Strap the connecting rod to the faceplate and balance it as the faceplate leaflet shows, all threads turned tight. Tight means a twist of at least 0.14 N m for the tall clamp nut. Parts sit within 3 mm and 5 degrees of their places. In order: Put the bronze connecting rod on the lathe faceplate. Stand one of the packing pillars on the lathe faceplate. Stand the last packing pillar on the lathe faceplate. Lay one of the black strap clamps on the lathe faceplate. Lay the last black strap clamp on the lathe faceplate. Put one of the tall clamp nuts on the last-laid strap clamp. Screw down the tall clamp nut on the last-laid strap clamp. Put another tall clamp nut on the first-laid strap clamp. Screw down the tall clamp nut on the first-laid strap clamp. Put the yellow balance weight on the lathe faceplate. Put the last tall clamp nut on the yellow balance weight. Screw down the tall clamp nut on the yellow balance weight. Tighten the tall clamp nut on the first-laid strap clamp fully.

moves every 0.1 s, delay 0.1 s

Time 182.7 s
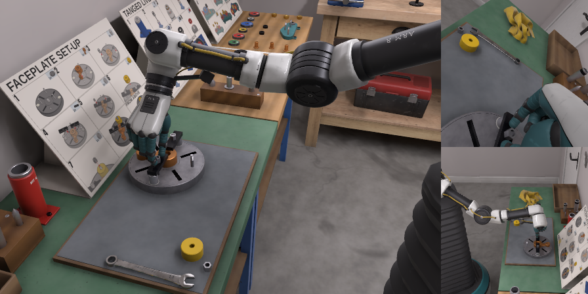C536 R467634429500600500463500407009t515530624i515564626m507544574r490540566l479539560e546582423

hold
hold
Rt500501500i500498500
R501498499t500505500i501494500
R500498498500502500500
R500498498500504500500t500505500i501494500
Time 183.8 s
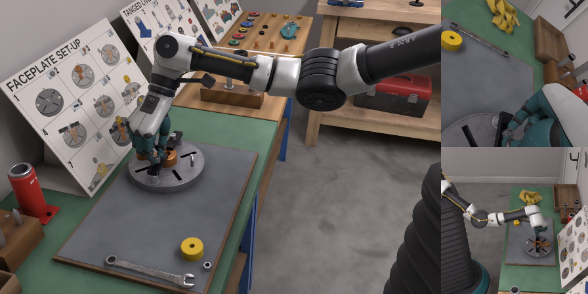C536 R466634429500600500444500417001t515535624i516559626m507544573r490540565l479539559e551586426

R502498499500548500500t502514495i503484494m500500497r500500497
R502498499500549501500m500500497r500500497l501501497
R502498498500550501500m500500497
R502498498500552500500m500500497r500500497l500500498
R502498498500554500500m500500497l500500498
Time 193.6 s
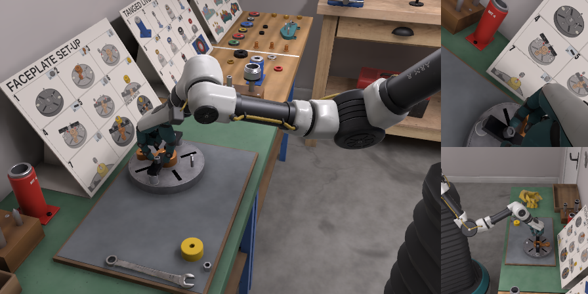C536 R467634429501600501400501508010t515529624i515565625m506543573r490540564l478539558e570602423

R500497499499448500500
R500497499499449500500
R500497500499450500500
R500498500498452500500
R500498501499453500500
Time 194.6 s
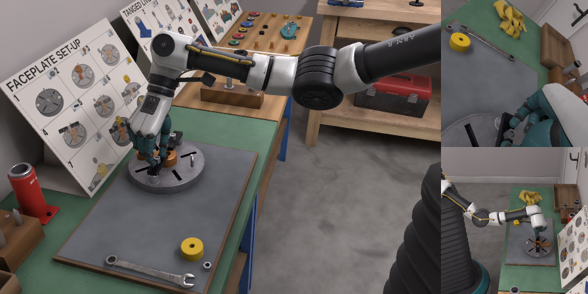C536 R467634429500600500455500411010t515529624i515565625m506543574r490540566l478539560e550585425

R501499500t500505500i500496500
R500499500501502501500
R500499499501504501500i501495500
R501498499500507500500t500504500i501495500
R502498499500513500500t500504500i501495500
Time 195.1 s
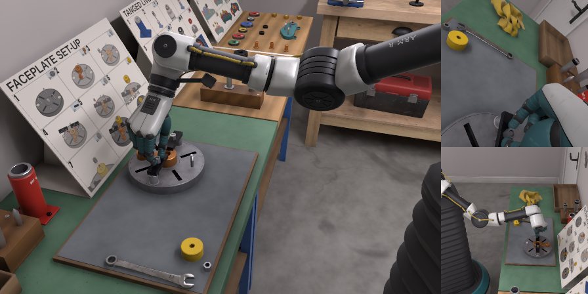C536 R467634429500600500451500413003t515534624i516560626m506543574r490540566l478539560e551586426

R502498500500522500500t500501499i500498499
R502499500500534500500t501506497i501493497m500500499r500500499l501500499
R502499499500543500500t502511496i502488495m500500497r500500497l501500497
R502498499500548501500t502513496i502486495
R502498499500550501500m500500497r500500497l501500497
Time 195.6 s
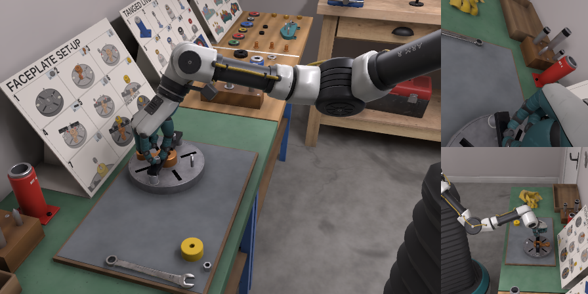C536 R467634429501600500416501445001t515536623i516559625m506543572r490540564l479539558e562592430

R502498499500551501500m500500497r500500497l501501497
R501498498500553500500m500500497
R501498499501554500500t502511496i502486495m500500497r500500497l500500498
R501498499501556500500t502510497m500500497r500501497l500500498
R501498499501556500500
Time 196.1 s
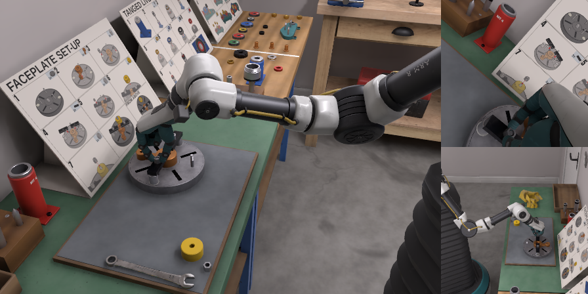C536 R467634429500600499404500526000t515536623i516559625m506544568r490540560l479540554e569603422

R501498499501556500500m500500497r500501498l500501498
R502498499501555499500
R502498498501556499500t500512496m500501497r500501499
R501498498501555499500
R501498498501556499500r500501499l500501499
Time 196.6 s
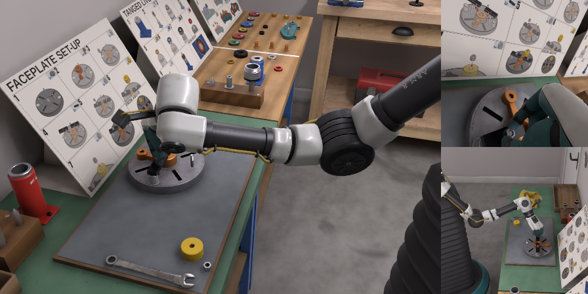C536 R467634429499600500462500592001t516535624i516558625m506544564r490541557l479541552e557605400

R502498498500552500500
R502497499500547500500
R502497499500541500500r499501499
R502497499500527499500
R502497499501513500500
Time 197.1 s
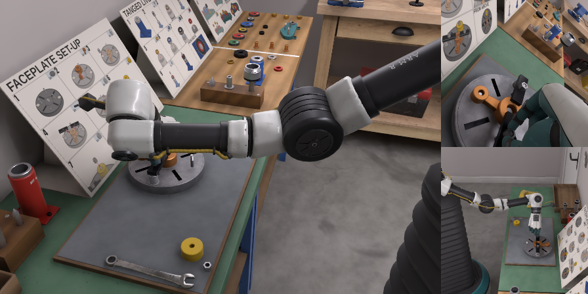C536 R467634429500600500540500592001t515535624i516558625m506545563r490542556l478542551e536585390

hold
hold
hold
R502496499500495500500t500507498i501493498
R502495500500488500500t500501500i500499500
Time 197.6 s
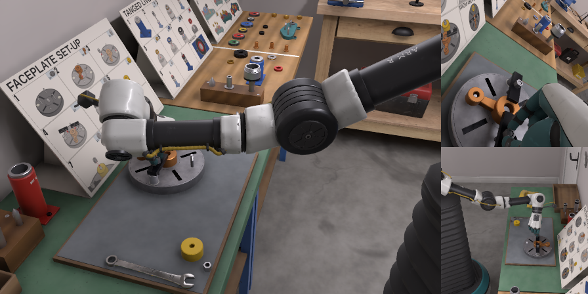C536 R467634429500600501541499591001t515535624i516559625m506545563r490543556l478542551e536584389

R502496500500475500500t500498500i500502500
R502496500500464500500t500496500i500503500
R502498500500454500500
R502498500500447500500
R502499500500442500500i500501500m500499503r500498502l500499501
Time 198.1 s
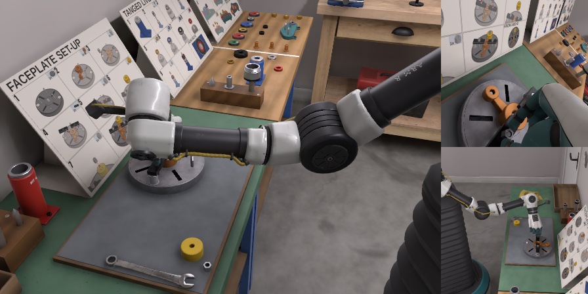C536 R467633429500600500492500600007t515531624i516562625m506545563r490543556l478542551e546597393

R502498500500439500500t500499500i500502500m500499507r500498506l501498505
R501498499500438500500i499502500m500500505r500499505l500499504
R501498499500438500500t499498500m500500503r500500503l500499503
R501498499500439500500t500499500m500500502r500500502l500500502
R501498499499440500500r500500502
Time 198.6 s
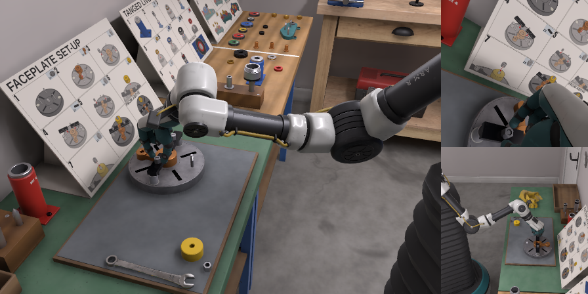C536 R467634430501600501412500548009t515530624i515564625m507544569r490541561l478540555e565606411

R500498499499442500500m500500502r500500502l501500502
R500498500498445500500m500500502r500500502
R500498500498449500500m500500502r500500502l500500502
R500497500499451500500m500500502r500500502l500500502
R500497500499451500500m500500502r500500502
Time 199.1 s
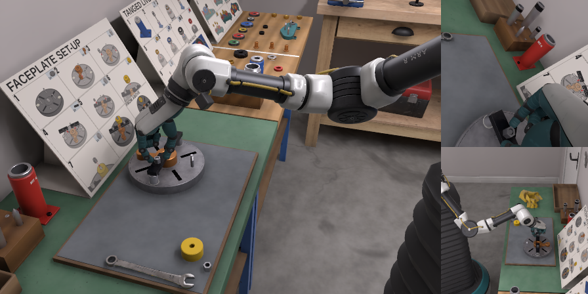C536 R467634430500600501408501460009t515530624i515564625m507543572r490541564l478540558e568597430

R500497500499453500500m500500502
R500498499499460500500
R501498498499467500500
R501498499500471500500
R501498499500473500500
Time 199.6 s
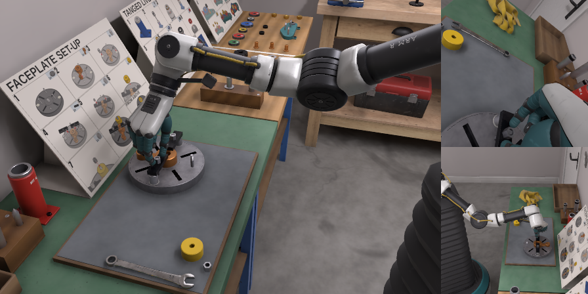C536 R467634430500600500453500412009t515530624i515565625m507543574r490541566l478539559e552586426

R502498498500480500500
R503497498500489500500
R503497499
hold
hold
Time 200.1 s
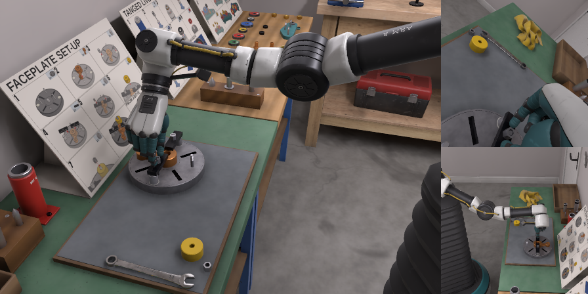C536 R467634430500600500474500403009t515530624i515565625m507543574r490541566l478539559e541577420

R502499498500501500500t500504500i501495500
R502499497500502500500
R502499497501504500500i501495500
R502498499501507500500t500503500i501495500
R502498500500514500500i500495500
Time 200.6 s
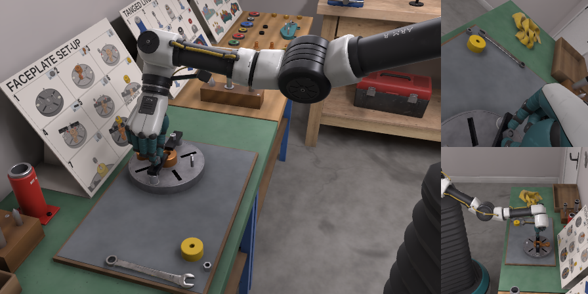C536 R466634429500600501469501405003t515533624i516560626m507543574r490541566l478539559e543579421

R502498500500522500500t500501500i500500499
R503499500500532500500t500503499i501493498
R503499500500540500500t501509497i502488496m500500497r500500497l501500498
R502498499500546501500t501512496i502483494
R502498499500548501500m500500497r500500497l501501497
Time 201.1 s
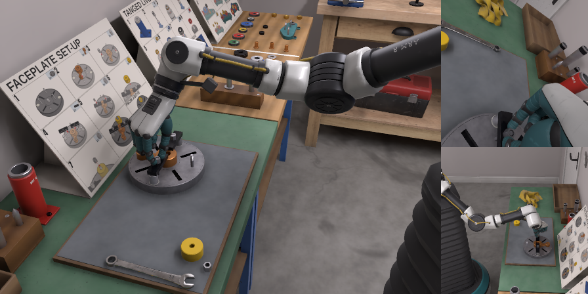C536 R467634429501600501426501433001t515536624i516559626m507543571r490541564l479540558e560591429

R502498499500550501500t502512496m500500497r500500497
R502498499500551501500m500500497l501500498
R502498499500553501500m500500497r500500497l500500498
R502498499501555500500m500500497l500500498
R502498499501557500500m500500497r500501497l500500498
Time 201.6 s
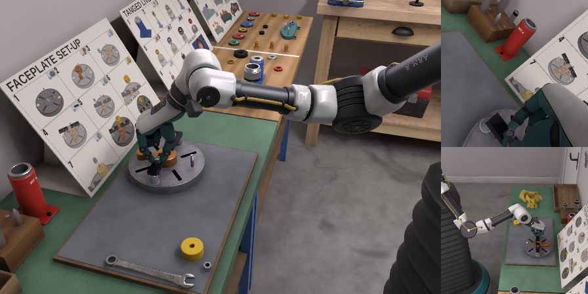C536 R467634429500600500400500502000t515536623i516559626m507543568r490541560l479540555e570600427

R502498499501558500500
R502498499501558500500m500500497r500501497l500501498
R502498499501559499500
R501498499501558499500
R501498499501558499500m500501499r500501499l500501499
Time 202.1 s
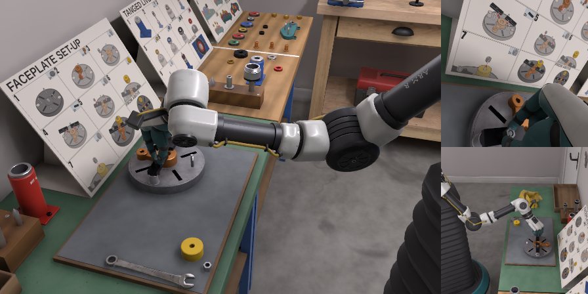C536 R467634429500600499443500582000t516536624i516559626m507544564r490542557l478541552e562606405

R502497498501555499500
R502497498501537499500
R502497498501517500500
hold
hold
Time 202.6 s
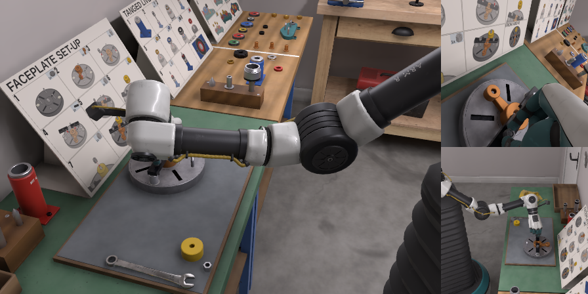C536 R467634429500600500501500600001t516535624i516558625m507545563r490542556l478542551e547597393

hold
R502496499500495499500t500506498i501492497
R502495499500487499500t499500500i500499500
R502495499500471500500t500498500i500502500
R502496499500456500500t500496500i500504500
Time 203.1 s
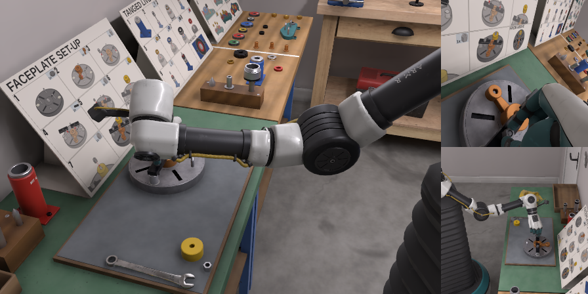C536 R467634429500600500491500600003t516534624i516560626m507545563r490542556l478542551e548598394

R502498500500447500500t500496500
R502498500500445500500t500498500
R501498500500444500500
R501498499500443500500i500501500m500500502r500499502l500499501
R500498499499444500500
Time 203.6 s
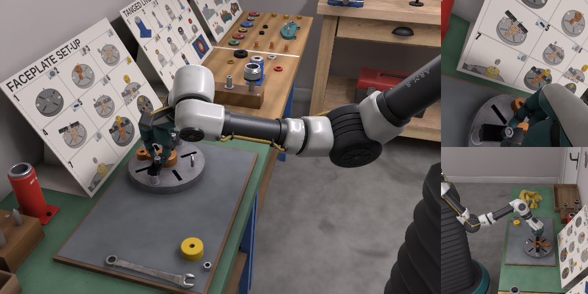C536 R467633429501600501418500557008t516531624i516563626m507545563r490542556l478542551e564606408

R501498499499445500500t499499500r500500503l501498502
R501497500499446500500i499500500m500500502r500500504l501498503
R501498500499448500500m500497505r500499503l501499506
R500498500498449500500r500500502
R500498500498449500500m499498504r500500502l500500503
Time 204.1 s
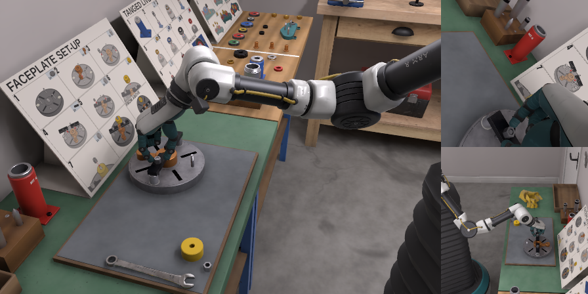C536 R467634429501600502406501465008t515530624i515564626m507542569r490541561l479539557e567596430

R500497499499461501500t500499501r500500502
R500497499499478501500m500500502l500500501
Rr500500502
Rm500501502
Rr500500502l501500501
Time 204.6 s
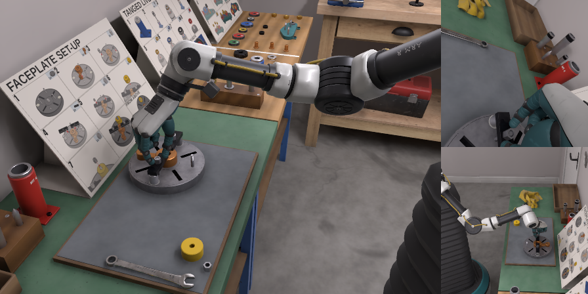C536 R467634429500600501425500434009t515529625i515564626m507541571r490541564l478540559e562592430

hold
R501498499m500501502r500499501
R500499499r500499501
hold
Rm500501501
hold
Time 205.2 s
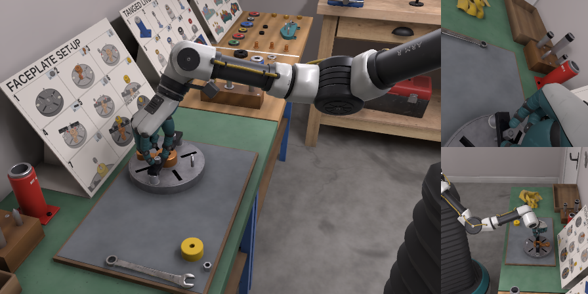C536 R467634429500600500424500435010t515529625i515564626m507543574r490540566l479539560e561591430

hold
R501498500500501500500t500506500i501494500
R500499499500502500500
R500499499500504500500t500506500i501493500
R501499499500506500500t500506499i500498499
R502498499500513500500t500505498i500495498
R502498499500522500500t501510497i502490497m500500498r500501498l500500498
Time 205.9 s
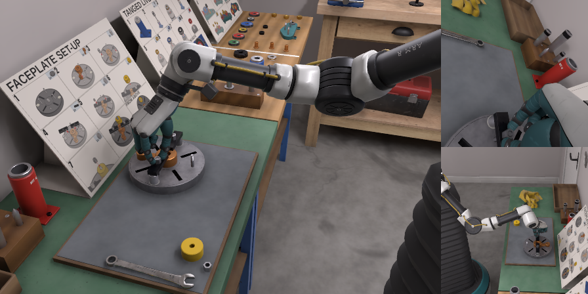C536 R466634429500600500421500438002t515534625i516559626m507544574r490540566l479539560e562592430

R502498499500532500500t502514495i503484495m500500497r500500497
R501498499500539500500i503484494m500500497l500500497
R502498499501543500500t503514495i502484494m500500497r500500497
R501498498501544500500m500500497r500500497l501500498
R502498498501541501500m500500497l501501498
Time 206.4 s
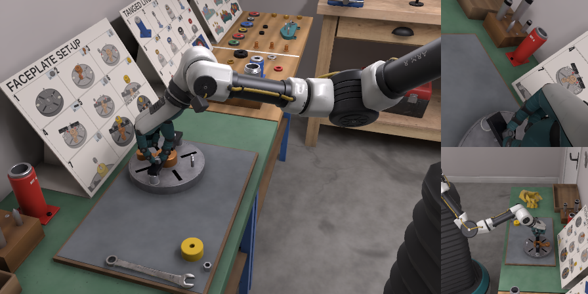C536 R467634429501600500401500485000t514536624i517558626m507544571r491540563l479540557e569599428

R501498499500537501500t504515495m500500497r500500497l500501498
R502498499500533500500
R501498499500530499500m500500497r499500497l500500498
R502498499501520499500
R502498499501510500500t506515495m500500497r500501498l500501498
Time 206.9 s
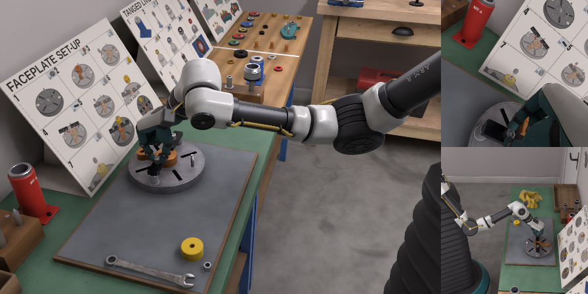C536 R467634429500600500411500546000t512535624i516558626m507544566r490540558l479540553e566606413

hold
hold
Rt508515496i502485495m500501498r499501499l500501499
R502497499500497500500t504508498i501492498m500501499r500501500l500500499
R502496500500492499500t499500500i500499500m500500501r500499500l500499500
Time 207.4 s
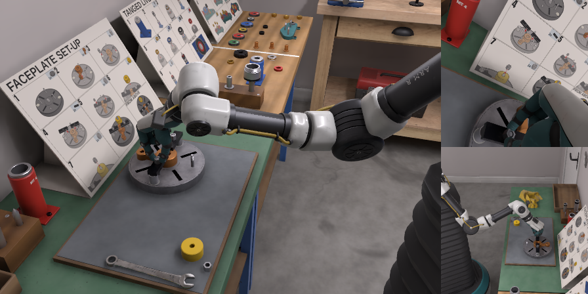C536 R467634429500600500414499550001t512536624i516558626m507545563r490541556l478542552e566606413

R502496500500482499500t500498500i500502500m500499501r500499501l500499501
R501496500500470500500t500496500i500503499
R501498500500469500500t501494500i499505499m500500502r500500502l500500502
R501500500500480500500t502496500i499505499m500499505
R501502499i499503500m500500504r500500504l501497503
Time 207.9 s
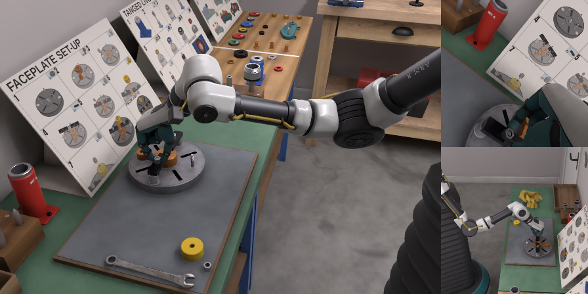C536 R467633430500600501402500521006t512532624i516562625m507544564r490540558l478541553e569603421

Rt502499500m500498504l501498504
Ri500499500m499499504r500500503
Rr500500502
R501498499r500500502l500500502
Rm500501502r500500502
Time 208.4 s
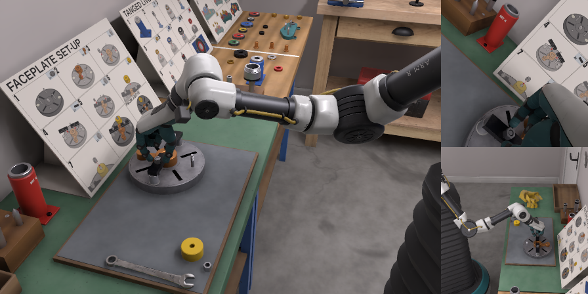C536 R467634429500600501401500515009t514529624i515565625m506542571r490540563l479539557e569603422

R501498498499501501500r500500502
Rm500501502r500500502l500500501
hold
R500498499500501500500
hold
hold
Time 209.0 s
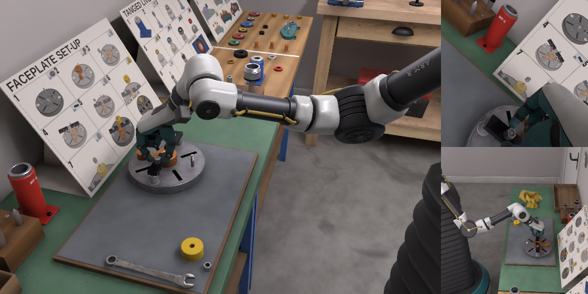C536 R467634429500600500401500516010t514529624i515565625m506543574r490540566l478539559e569603422

hold
R502498499t500505500i500495500
hold
R502499499500499500500i500495500
Rt501504500i501495500
Rt500504500i500499500
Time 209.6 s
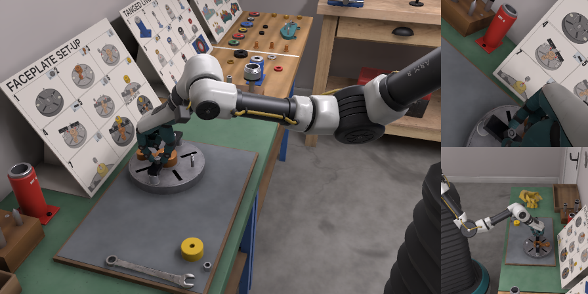C536 R467634429500600500401500516004t515534624i515561626m506543574r490540566l478539559e570603422

R501498500500501500500t500504500
R501498499500506500500t501512496i502486495m500500499r500500499l501501499
R501498499501512500500t503524490i505473488m500500497r500500497l501501498
R501498499501516500500t505533482i508464480l501501497
R501498499500518500500m500500497r500500497
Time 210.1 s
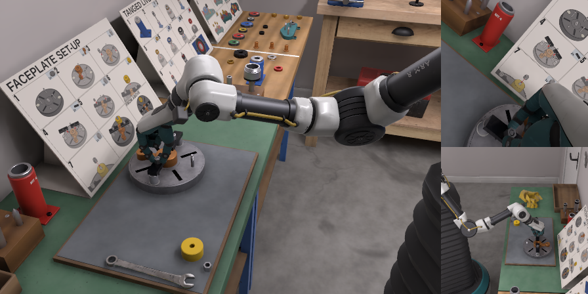C536 R467635429500600500403500525000t515537624i516559625m506543572r490540564l479540558e569604419

R501498499500517500500t505533483i507465481m500500497r500500497l500500498
R502498499500517500500m500500497r500500497l500500498
R502498499500515500500t508534483m500500497r500500497l500500498
R502498499500513500500
R502498499500512500500m500500497r500501497l500501498
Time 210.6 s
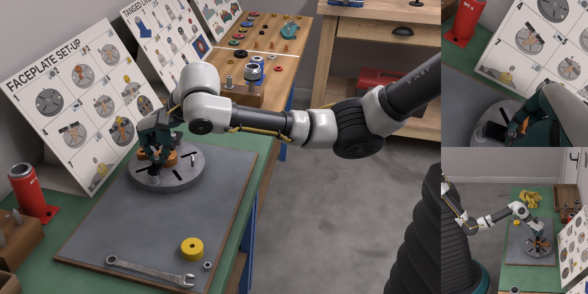C536 R467635429499600499412500548000t511537624i517557625m506544568r490540560l479540555e567606413

R502498499501513499500
R502498499500513499500t512534483m500500497l500501498
R503498499500512499500i506467482r499501499l500501498
hold
Rt514534482i506468482m500501498r499501499
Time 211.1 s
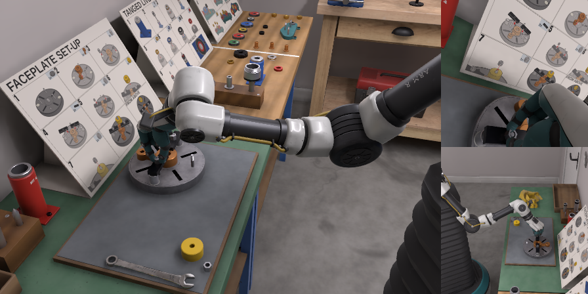C536 R466635429499600499424500565000t509537623i517557625m506544564r490541557l478541552e564607408

R503498500500501499500
hold
Rt516534482r500501499
R503498500501502500500
R503498500501504500500
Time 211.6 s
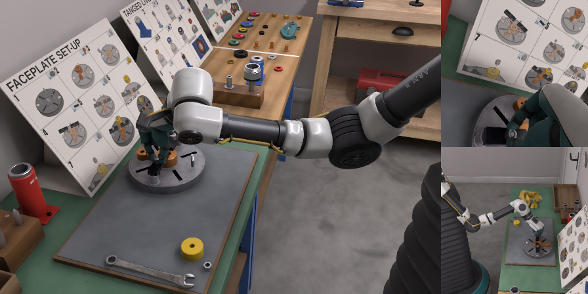C536 R466635429499600500426500567000t510537623i517557625m506545562r490543556l478542551e564607407

R503498499500506499500
R502498499500508499500
R502498499500507499500t516535482
R503498499
hold
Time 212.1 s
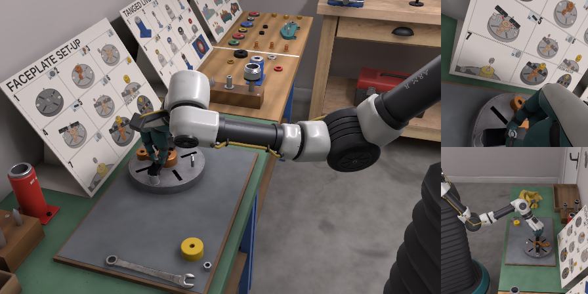C536 R466635429499600500433499574000t510537623i517557625m506545562r490543556l478542551e562606405

Rt517535481
hold
hold
R503498499500505500500t518535481
R503498499500509500500
